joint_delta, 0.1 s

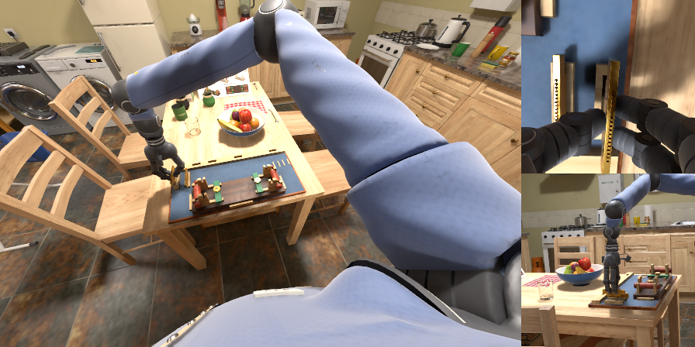R joints 103 -1 -111 89 -66 13 91, 717 234 85, 1 6 -100, -1 100 6, 2, tips 0 -12 177, 15 13 178, -15 12 178. Torso joints 609. Base. Camera 133 -21 671, 63 -16 -76, -25 -97 0

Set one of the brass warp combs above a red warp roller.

R525513516523486517511498t500512495i500492497m500490497 B500500500
